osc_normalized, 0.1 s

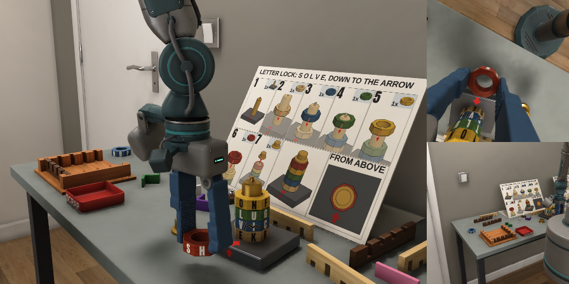R 497 -74 52, 0 -1 -100, -59 81 -1, 53. Base. Camera 421 -677 340, 18 95 -24, 98 -19 0

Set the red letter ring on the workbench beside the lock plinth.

[0.001, 0.001, -0.019, 0.008, -0.002, 0.007, 0.03, 0.000, 0.000, 0.000]
